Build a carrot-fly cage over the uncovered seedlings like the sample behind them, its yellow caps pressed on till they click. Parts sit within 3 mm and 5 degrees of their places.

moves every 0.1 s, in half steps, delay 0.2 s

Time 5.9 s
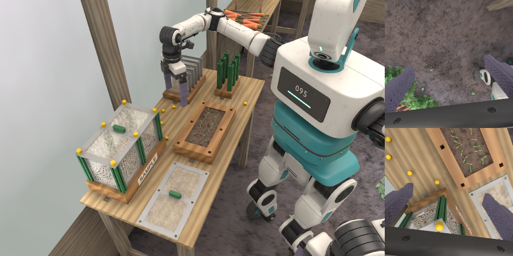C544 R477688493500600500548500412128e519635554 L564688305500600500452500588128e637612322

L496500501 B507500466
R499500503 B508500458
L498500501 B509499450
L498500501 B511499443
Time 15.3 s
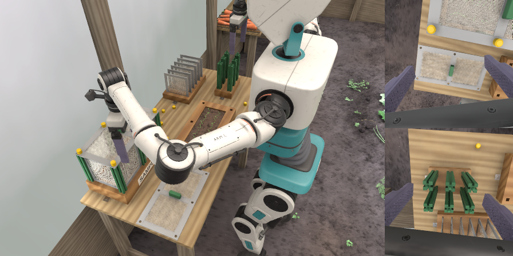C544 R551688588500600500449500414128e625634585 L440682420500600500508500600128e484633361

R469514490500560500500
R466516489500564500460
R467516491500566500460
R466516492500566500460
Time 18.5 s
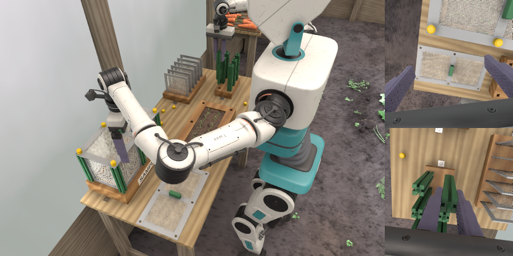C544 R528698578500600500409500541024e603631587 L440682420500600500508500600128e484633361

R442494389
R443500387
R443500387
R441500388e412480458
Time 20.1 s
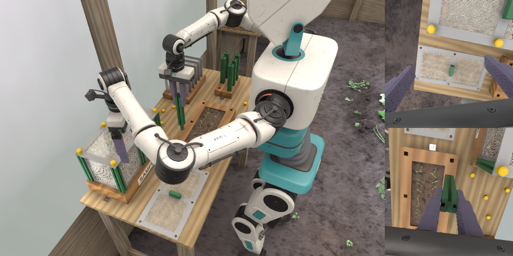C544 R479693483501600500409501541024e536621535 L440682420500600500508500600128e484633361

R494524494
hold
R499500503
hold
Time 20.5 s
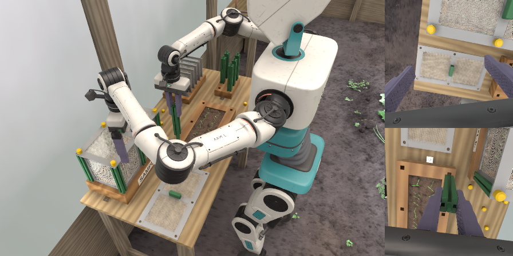C544 R476698476500600499409500541024e533625525 L440682420500600500508500600128e484633361

R499502503
R498512501
R497522499
R498524497
R499524498
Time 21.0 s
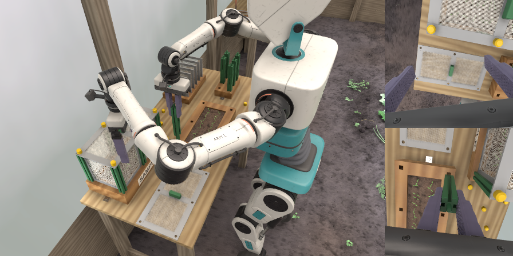C544 R475700477500600500409500541024e532626525 L440682420500600500508500600128e484633361

R500528500
R502534499
R500538500
R500534500
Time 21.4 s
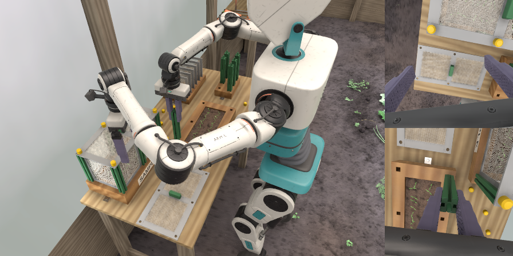C544 R475706476500600499409501541024e532629525 L440682420500600500508500600128e484633361

R500520500
R500508500
hold
hold
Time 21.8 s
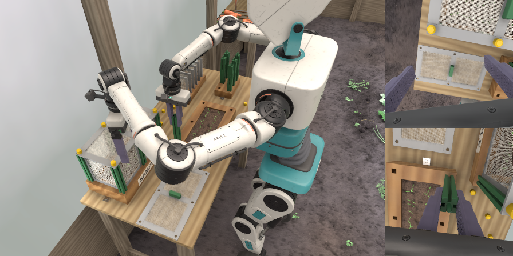C544 R475712476500600499409501541024e531633525 L440682420500600500508500600128e484633361

R498500501500500500514
hold
hold
hold
R500486500
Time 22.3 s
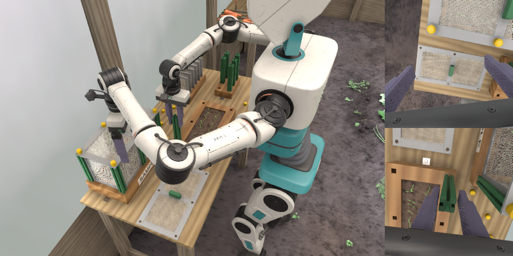C544 R475712476500600499409501541038e531633525 L440682420500600500508500600128e484633361

R500462500
R508434512
R523412530
R540420560
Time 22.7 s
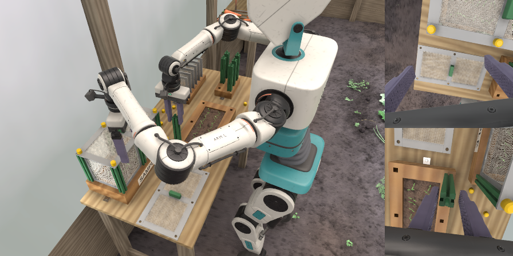C544 R475707476500600500409500541038e531631525 L440682420500600500508500600128e484633361

R559452588
R571480604e559472609
R576496608e570480607
R577502610
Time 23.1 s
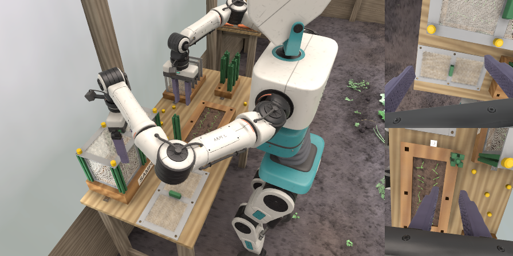C544 R485693491499600499409500541038e539621540 L440682420500600500508500600128e484633361

R577502610
R575502611
R575502611
R575502611e602508569
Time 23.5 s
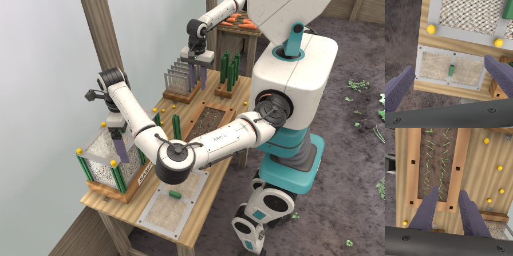C544 R502692515499600499409499541038e556618563 L440682420500600500508500600128e484633361

R577502610e607510558
R577502610e610518549 L500500500
R575504611e612526540
R575502611e609528530
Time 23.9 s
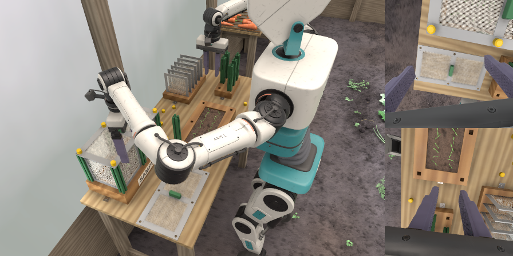C544 R518692539499600499409500541038e579620579 L440682420500600500508500600128e484633361

R575502611e607528519
R573520605
R565548596
R548574571
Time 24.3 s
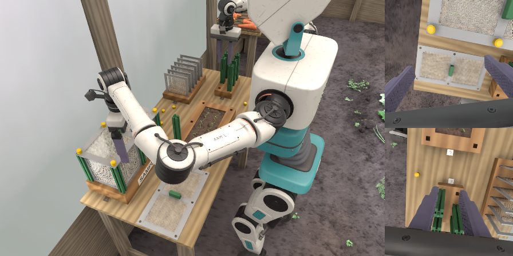C544 R534693563499600499409500541038e604626586 L440682420500600500508500600128e484633361

R526592538
R509590513
R502570503
R500542500
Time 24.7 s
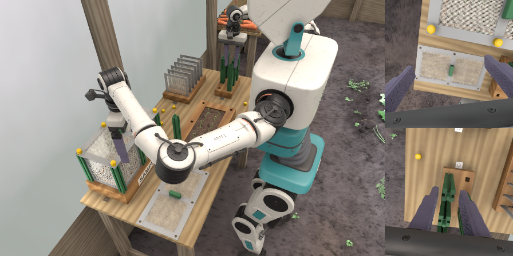C544 R543710576500600499409501541038e617635586 L440682420500600500508500600128e484633361

R500518500
hold
hold
R500498500500500500462
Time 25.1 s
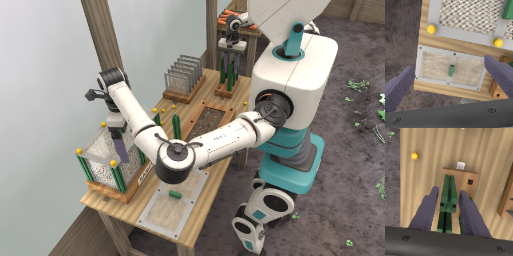C544 R543717576500600500409501541038e617638587 L440682420500600500508500600128e484633361

hold
hold
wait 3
R500496500
R500478500
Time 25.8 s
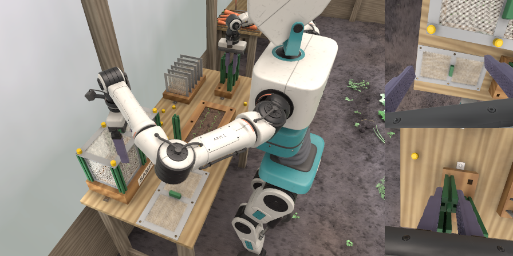C544 R543717576500600500409500541024e617638587 L440682420500600500508500600128e484633361

R500456500
R500440500e503482498
R498430494e501476497
R492420474e489472498
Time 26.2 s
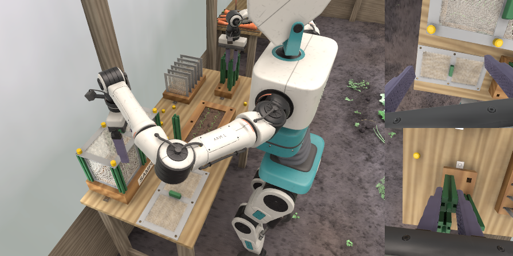C544 R543711576500600500409500541024e617637587 L440682420500600500508500600128e484633361

R484418448
R475444416
R468476389500500500500
R464494379e420464492
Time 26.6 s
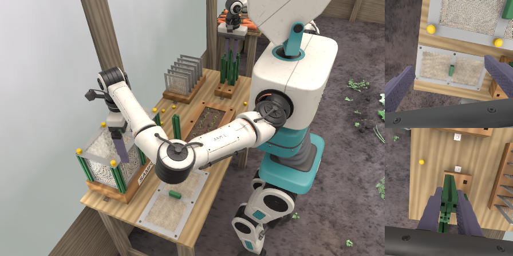C544 R541694568500600500409500541024e615631586 L440682420500600500508500600128e484633361

R464498379e412460484
R463500378e402464477
R465502377e398466467
R465502377
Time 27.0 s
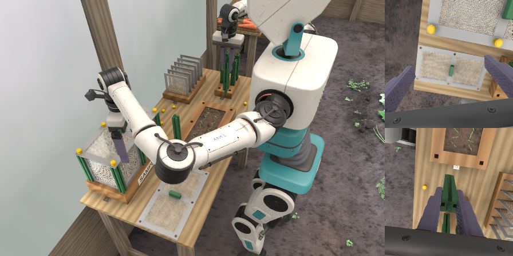C544 R533692542500600501409500541024e598623584 L440682420500600500508500600128e484633361

R462500376
R460500377
R463500378
R463500378e407480416
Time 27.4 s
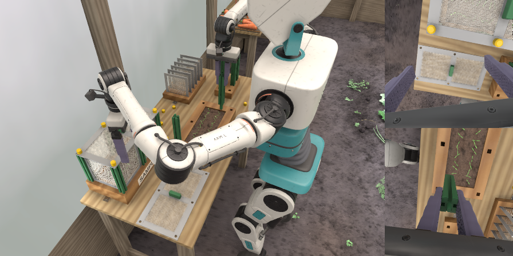C544 R526692515501600501409500541024e574616575 L440682420500600500508500600128e484633361

R462500376e415482406
R462500376e423490400
R462500379e431498397
R464504382e441504398
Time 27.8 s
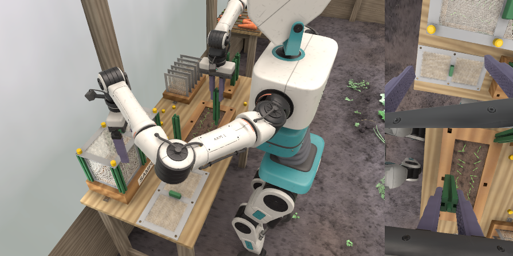C544 R518693488501600501409501541024e553612556 L440682420500600500508500600128e484633361

R466512393e452510404
R476524429
R486534466
R493524490
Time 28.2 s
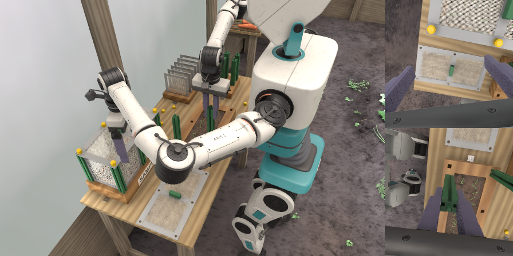C544 R511694464501600501409501541024e540612534 L440682420500600500508500600128e484633361

R497508499
hold
hold
R498512497
R497524495
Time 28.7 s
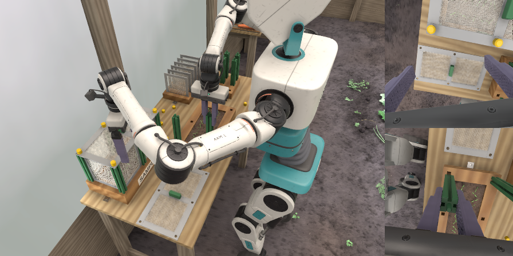C544 R510698462500600500409500541024e537615530 L440682420500600500508500600128e484633361

R499526496
R499524498
R499528498
R500534500
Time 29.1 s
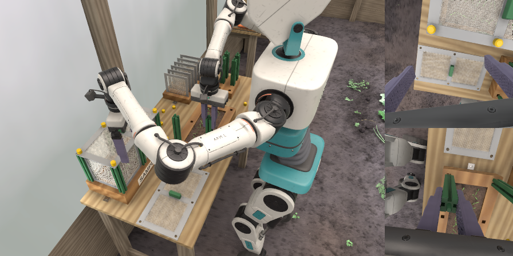C544 R510703461500600500409500541024e536617529 L440682420500600500508500600128e484633361

R500536500
R500534500
R500522500
hold
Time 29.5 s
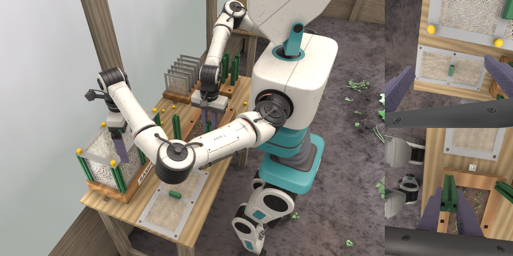C544 R510710461500600500409500541024e535620528 L440682420500600500508500600128e484633361

hold
hold
R500502500500500500514
hold
hold
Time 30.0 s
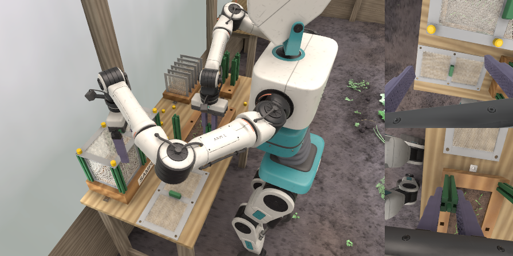C544 R510712461500600500409500541024e534622528 L440682420500600500508500600128e484633361

hold
R500486500
R500462500
R506436515
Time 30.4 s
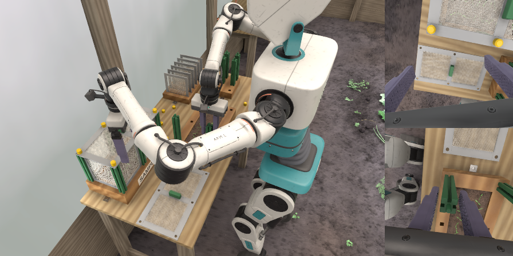C544 R510712461500600500409500541038e534622528 L440682420500600500508500600128e484633361

R517418544
R530426574
R544460601
R550486616e567486607
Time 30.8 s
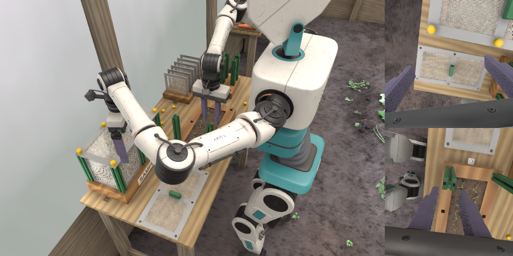C544 R512698467499600500409500541038e538615533 L440682420500600500508500600128e484633361

R551498622e578494604
R550502623e585506602
R545502627e595516598
R539502628e603522588
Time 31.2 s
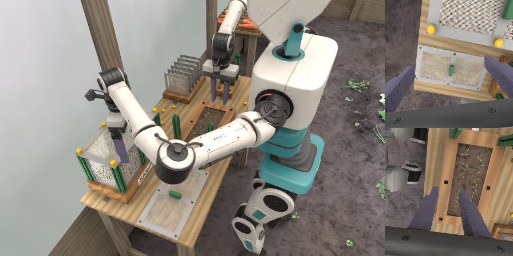C544 R523694492499600499409500541038e553612556 L440682420500600500508500600128e484633361

R536502628e609526576
R532502630e613530564
R526502632e608534550
R520502634e602536537
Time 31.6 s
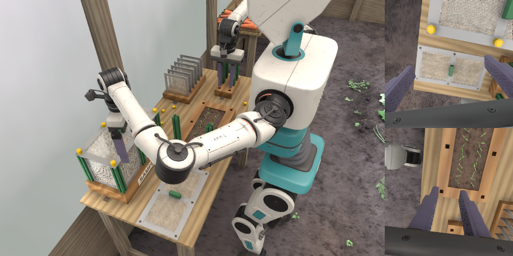C544 R531694520499600499409500541038e576616576 L440682420500600500508500600128e484633361

R516502634e589534524
R511500635e576532516
R509502634e562526509
R502504636
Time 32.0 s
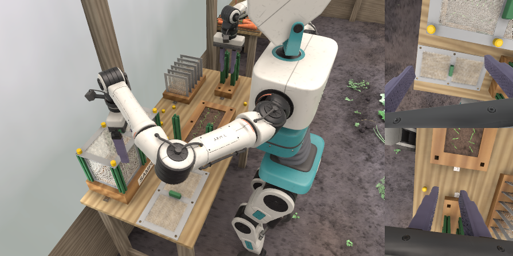C544 R535694548500600499409500541038e599624585 L440682420500600500508500600128e484633361

R497502635
R496514630
R496536623
R498564598
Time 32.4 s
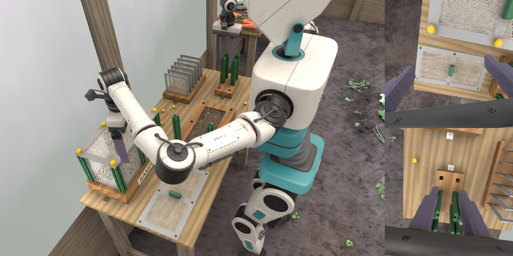C544 R536695577500600499409500541038e610629586 L440682420500600500508500600128e484633361

R499588556e495520503
R500590524
R498572508
R499544503
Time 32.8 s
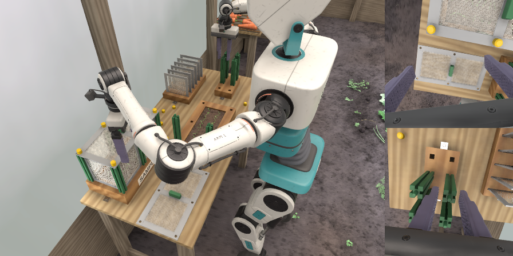C544 R535709594500600499409501541038e610634587 L440682420500600500508500600128e484633361

R501518502
R500504500
hold
hold
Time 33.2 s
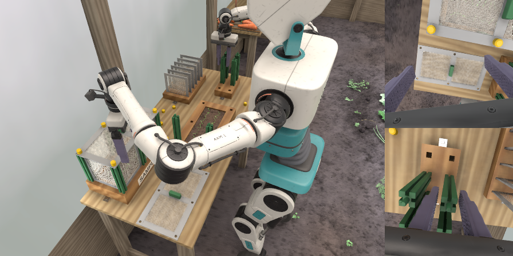C544 R535717594500600500409500541038e609637587 L440682420500600500508500600128e484633361

R500500500500500500462
hold
hold
hold
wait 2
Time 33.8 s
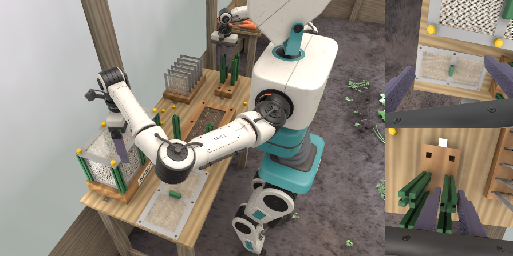C544 R535717594500600500409500541023e609637587 L440682420500600500508500600128e484633361

R500488500
R500466500
R500444500
R499430498
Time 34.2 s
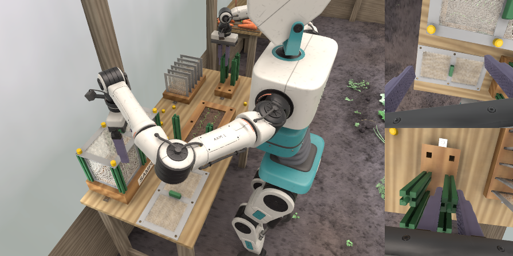C544 R535715594500600500409500541024e609637587 L440682420500600500508500600128e484633361

R492422484
R479416461e479464495
R464430433
R449462404
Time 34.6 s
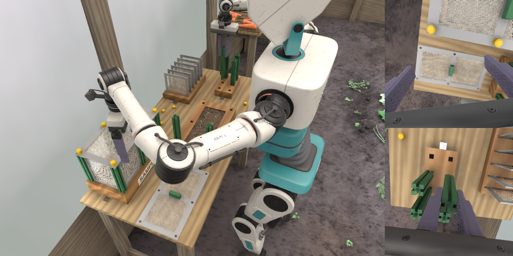C544 R534700592500600500409500541024e610633587 L440682420500600500508500600128e484633361

R441488391
R439498384
R439500384e419476480
R439500384e416474472
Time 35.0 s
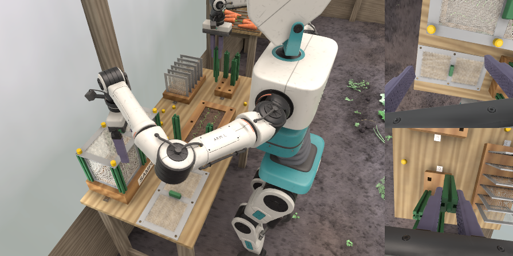C544 R523692571501600501409500541024e598626585 L440682420500600500508500600128e484633361

R440500386e410478464
R440500386e412484458
R440500386e406486447
R439500384e408488439
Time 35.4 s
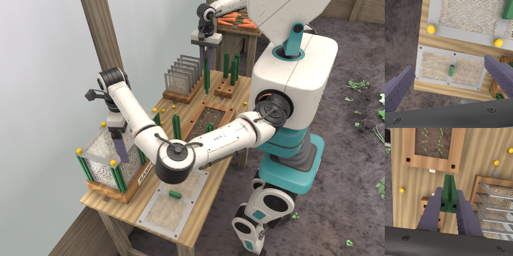C544 R509692545501600500409500541024e579621579 L440682420500600500508500600128e484633361

R439502389
R443506394
R456516417
R475530452
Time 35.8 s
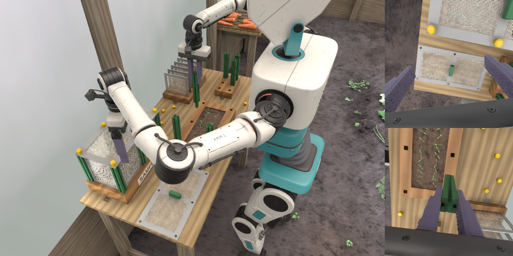C544 R496693521501600500409501541024e559619566 L440682420500600500508500600128e484633361

R490532482
R498516497
hold
hold
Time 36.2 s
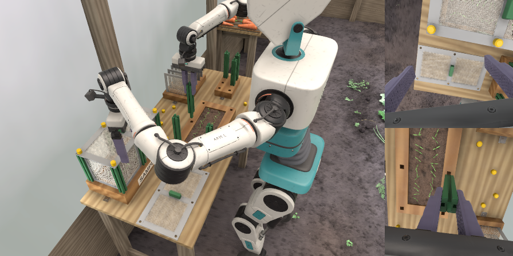C544 R491698511500600500409500541024e549621557 L440682420500600500508500600128e484633361

R499512498
R498524497
R498526497
R499522498
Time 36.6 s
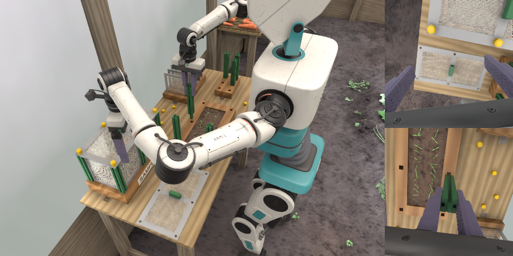C544 R491700511500600500409500541024e549622558 L440682420500600500508500600128e484633361

R500528500
R500534500
R500538500
R500536500
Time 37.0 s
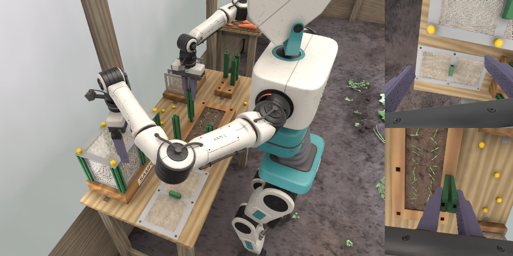C544 R491706510500600500409500541024e548625557 L440682420500600500508500600128e484633361

R500522500
hold
hold
R500500500500500500514
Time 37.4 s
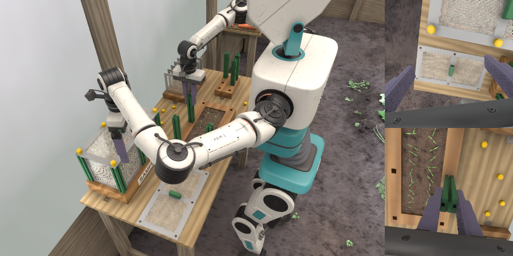C544 R491712510500600500409500541024e547629558 L440682420500600500508500600128e484633361

hold
hold
hold
R500488500
R500466500e505476497
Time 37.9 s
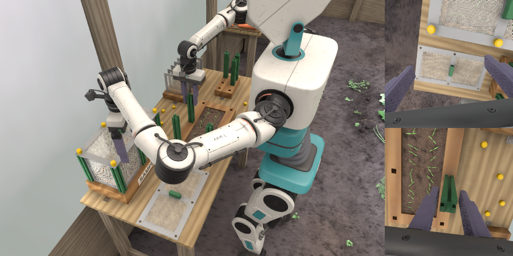C544 R491712510500600500409500541038e547629558 L440682420500600500508500600128e484633361

R507438510
R518414524
R535420549
R556450576
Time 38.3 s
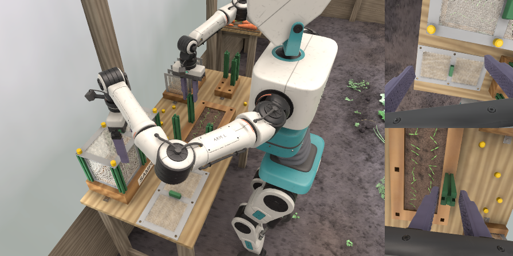C544 R491705511500600500409500541038e549624558 L440682420500600500508500600128e484633361

R570476593
R574492599
R576500601e598506559
R576502601e602508552
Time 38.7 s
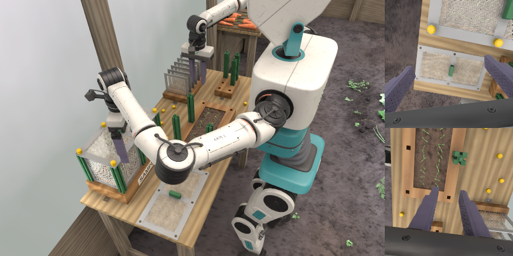C544 R502693526499600500409500541038e564619570 L440682420500600500508500600128e484633361

R574500599e601516543
R574500599e600522534
R574500599e602522525
R574500599
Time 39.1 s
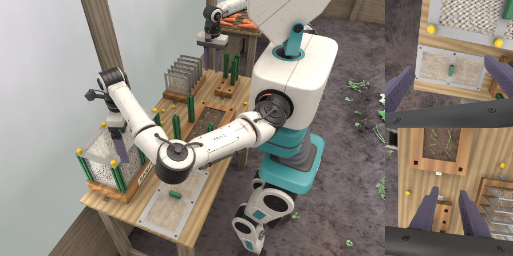C544 R519693548499600499409500541038e587622582 L440682420500600500508500600128e484633361

R573502601
R573504601
R568522594
R559552581
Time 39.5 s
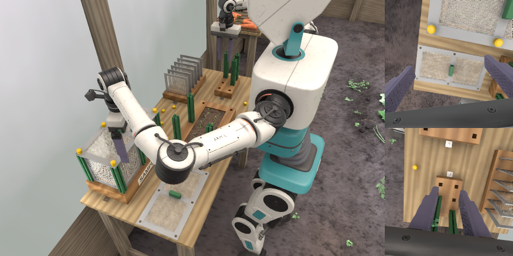C544 R535693570499600499409500541038e609628586 L440682420500600500508500600128e484633361

R544578557
R521590527
R506582508
R501562502e496502501
